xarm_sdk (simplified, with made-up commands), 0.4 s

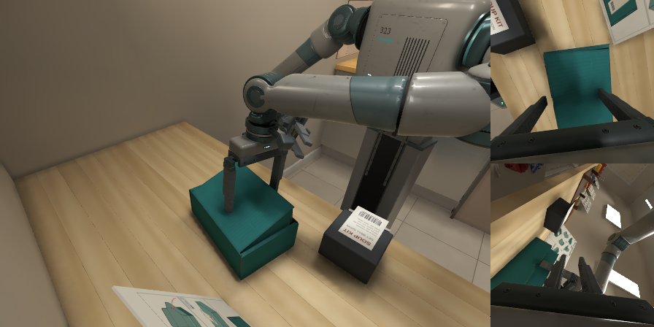R 468 -5 1038, 50 87 4, -36 17 92, 32. L 672 36 987, 8 0 -100, 100 3 8, 128. Base. Camera 947 399 1405, -47 -67 -57, -83 56 2
right.set_servo_cartesian([467.6, -5.3, 1038.2, 87.6, 23.5, 149.3])
right.set_gripper_position(212)
left.set_servo_cartesian([672.0, 36.2, 987.2, 175.3, -0.1, 91.6])
left.set_gripper_position(850)
base.move(0.0, 0.0, 0.0)

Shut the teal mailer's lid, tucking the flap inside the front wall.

right.set_servo_cartesian([427.1, 104.0, 1031.6, 93.5, 7.8, 138.4])
left.set_servo_cartesian([667.1, 36.4, 971.1, 179.0, 0.2, 91.6])
left.set_gripper_position(843)
base.move(-0.2, -0.1, 0.0)
